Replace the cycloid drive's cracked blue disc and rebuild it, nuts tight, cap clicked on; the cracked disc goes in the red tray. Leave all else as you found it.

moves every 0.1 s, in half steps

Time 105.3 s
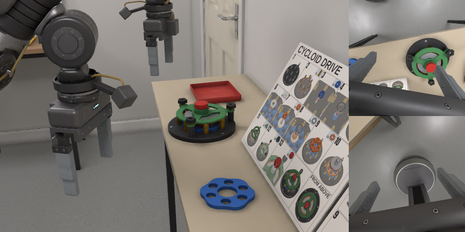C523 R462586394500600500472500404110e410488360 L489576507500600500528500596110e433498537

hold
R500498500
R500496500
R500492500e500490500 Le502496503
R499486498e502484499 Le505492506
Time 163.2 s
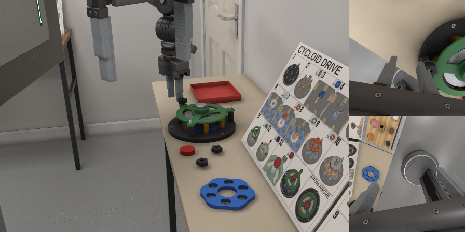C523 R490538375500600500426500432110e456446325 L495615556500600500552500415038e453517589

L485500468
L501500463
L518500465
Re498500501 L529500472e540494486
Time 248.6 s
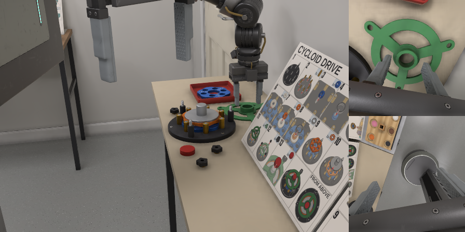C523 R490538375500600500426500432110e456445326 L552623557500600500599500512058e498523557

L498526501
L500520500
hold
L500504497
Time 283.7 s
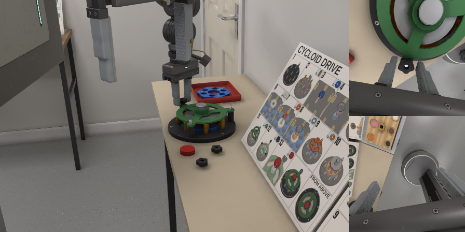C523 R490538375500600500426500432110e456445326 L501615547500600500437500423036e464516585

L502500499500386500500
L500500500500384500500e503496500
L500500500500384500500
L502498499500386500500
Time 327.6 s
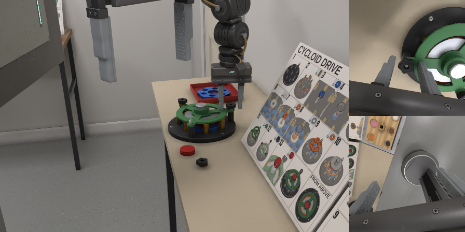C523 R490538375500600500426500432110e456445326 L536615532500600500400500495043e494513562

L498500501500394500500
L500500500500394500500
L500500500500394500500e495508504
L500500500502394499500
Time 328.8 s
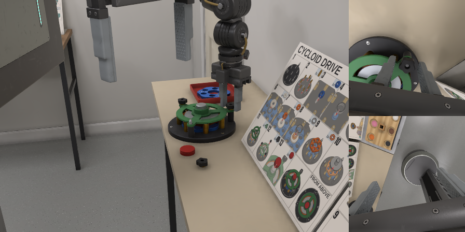C523 R490538375500600500426500432110e456446326 L536615532500600500572500431043e491521565

L500472500500434500500
L494464487500454500500e501484502
L486468463500460500500e506476495
L476480438500460500500e516476485
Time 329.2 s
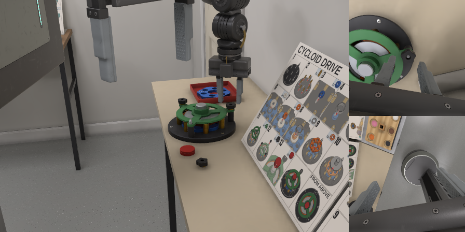C523 R490538375500600500426500432110e456446326 L534609529500600500594500466043e491519565

L468496415500460500500e530486471
L464512403500462500500e537498460
L460516402498462501500e541508452
L461516400498460501500e542514446
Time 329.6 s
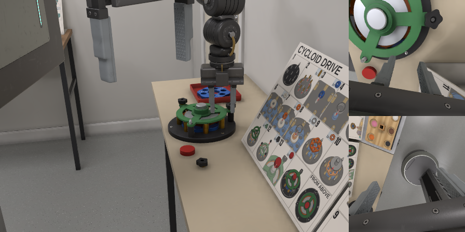C523 R490538375500600500426500432110e456445326 L528610513501600500600499490043e498517557

L460520402498460501500e542518441
L459522400498460501500e546508430
L461518400500460500500e546510423
L464520403500460500500e540522422
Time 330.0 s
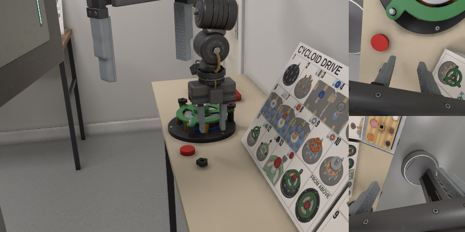C523 R490538375500600500426500432110e456445326 L518615490500600500597500522043e507520543

L463528409500458500500e534532421
L472534430498458501500
L482534455498460501500
L491528479500470500500
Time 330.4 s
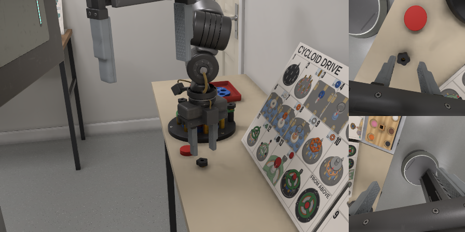C523 R490538375500600500426500432110e456445326 L512621474500600500586500551043e512527529

L495514494500486500500
hold
hold
hold
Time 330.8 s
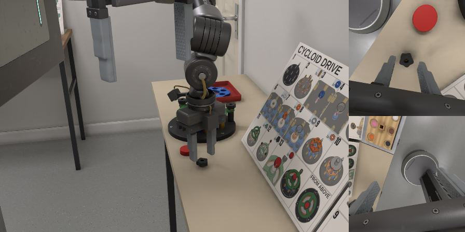C523 R490538375500600500426500432110e456445326 L511623474500600500583500556043e512529528

L500512500500502500500
L500524500
L500528500500502500500
L500522500
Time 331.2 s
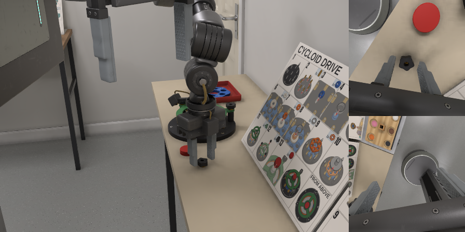C523 R490538375500600500426500432110e456445326 L511626474500600500583500555043e512532528

L500512500
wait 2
L500500500500500500460
L500500500500500500460
L500500500500500500460
hold
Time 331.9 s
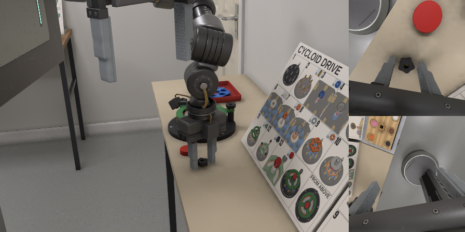C523 R490538375500600500426500432110e456445326 L511628473500600500584500555043e511533528

hold
hold
L500500500500500500464
hold
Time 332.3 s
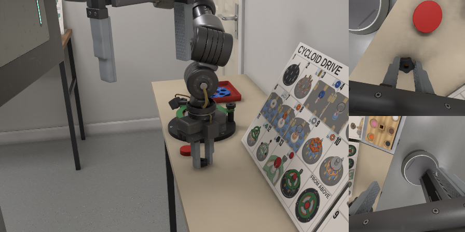C523 R490538375500600500426500432110e456445326 L511628473500600500584500555026e511533528

L498498501500498500500
L498486504500484500500
L499474508500470500500
L497460525500462500500
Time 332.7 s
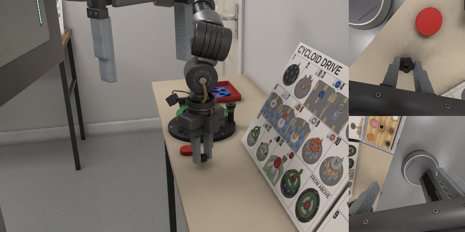C523 R490538375500600500426500432110e456445326 L511625475500600500575500566026e511531529

L491450546500460500500e491450546
L487444570500460500500e481434566
L483446585500460500500e467442580
L482450593500460500500e453456591
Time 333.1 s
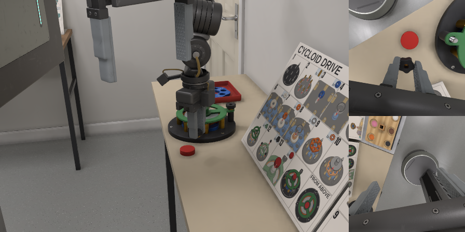C523 R490538375500600500426500432110e456445326 L509613490501600500552500585026e507520542

L484456595500460500500e444464591
L484470589500460503500
L486486575500460503500
L492508550500460500500
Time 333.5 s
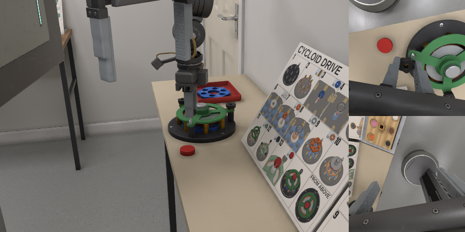C523 R490538375500600500426500432110e456445326 L506608506500600499529501596026e495515561

L497522525502464499500
L499520508503478500500
L498508501500492500500
L500500500
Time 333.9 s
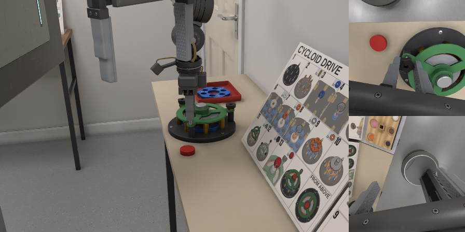C523 R490538375500600500426500432110e456445326 L506612509500600500512500599026e493518563

L500498500500500500500
hold
hold
L500508500500484500500
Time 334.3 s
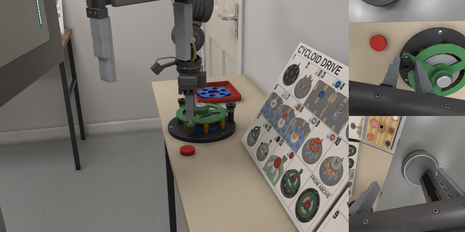C523 R490538375500600500426500432110e456445326 L506611510500600500510500599026e493518563

L500514500500472500500
L500516500500476500500
L500512500500498500500
L500508500500544500500
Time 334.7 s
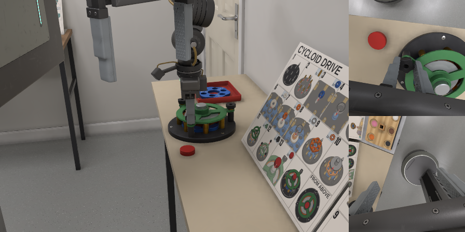C523 R490538375500600500426500432110e456445326 L506614510500600500503500600026e493520563

L500504497500588500500e503494500
L500504497500610500500
L500504497500616500500
L500504497500616500500e503498498
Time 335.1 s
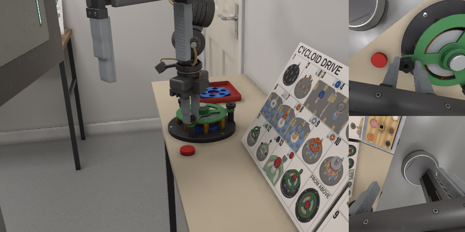C523 R490538375500600500426500432110e456445326 L506614510500600500565500576026e494519562

L499504498500616500500
L499504498500616500500
L499504498500618500500e503494498
L499504498500618500500
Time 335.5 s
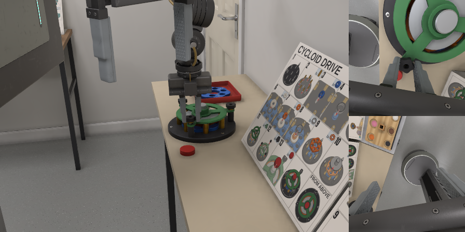C523 R490538375500600500426500432110e456446326 L506614509500600500600500493026e494518562

L499504498500616500500
L499504498500616500500
Re502500499 L500504500500618500500e503494498
L500504500500618500500
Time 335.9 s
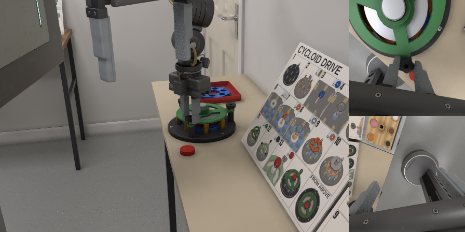C523 R490538375500600500426500432110e456446326 L506614509500600500569500428026e494517562

L500504500500618500500
L500504500500618500500
L500504500500616500500e503494495
L500504500500616500500
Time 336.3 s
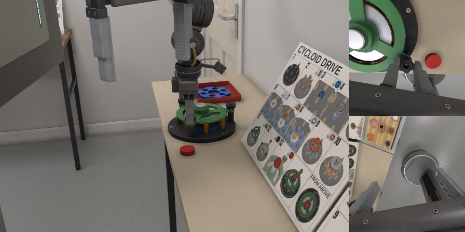C523 R490538375500600500426500432110e456446326 L505614509500600500493500400026e495516561

L500504500500616500500
L500504500500618500500
L500504500500618500500e503494498
L500504500500616500500
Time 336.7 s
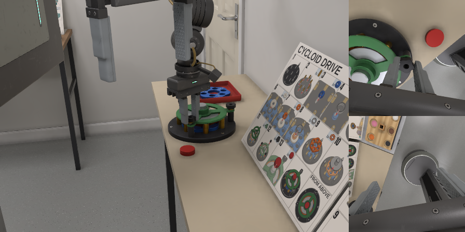C523 R490538375500600500426500432110e456446326 L505614509500600500415500448026e495515561

L500504500500616500500
L502504499500616500500
Re499500498 L502504499500616500500e503494498
L502504499499618498500
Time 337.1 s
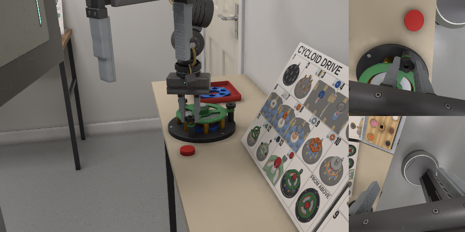C523 R490538375500600500426500432110e456446326 L505614510500600500404500528026e495514561

L502504499500616500500
L502504499500616500500e502496499
L502504499499608498500
L502504499500572500500
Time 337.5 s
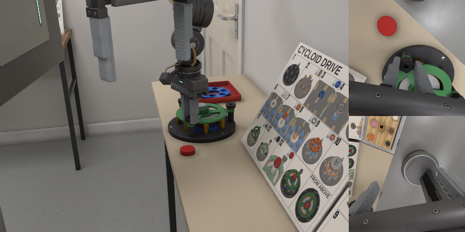C523 R490538375500600500426500432110e456445326 L505615510500600500451500587026e496513560

hold
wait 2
L500504497500502500510
hold
hold
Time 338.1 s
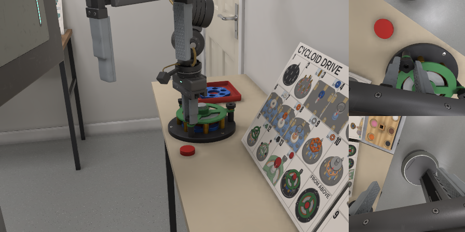C523 R490538375500600500426500432110e456445326 L505615510500600500456500590032e496513560

hold
L500498500500474500500
L498498501500430500500
Re499500498 L497500500500398500500e498500501
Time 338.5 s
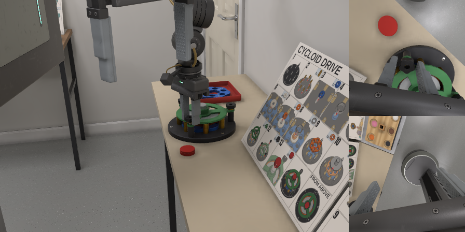C523 R490538375500600500426500432110e456445326 L506615509500600500444500583036e496514560

L499500498500388500500
L502498499500386500500
L500500500500384500500
L500500500500386500500e500502503
